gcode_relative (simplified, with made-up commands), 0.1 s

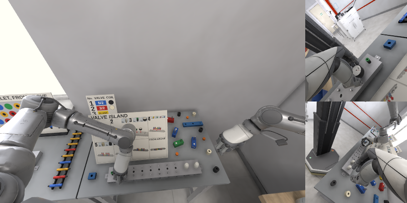R 459 -265 204, 0 0 -100, -37 93 0, 19, tips 16 33 134, 26 68 136, 7 67 135, -11 43 71. L 328 211 54, 0 1 -100, 100 -5 0, 46, tips 13 -20 134, 25 -82 136, 7 -82 135, -11 -43 69. Base. Head 11 43. Camera 137 14 767, 72 13 -69, 18 -98 0

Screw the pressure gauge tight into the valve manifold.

T1 G91 G1 X0.0 Y0.4 Z0.1 A0.0 B0.0 C0.0 S19.0
T2 G91 G1 X0.6 Y0.1 Z-0.2 A0.0 B-0.1 C11.4 S46.3
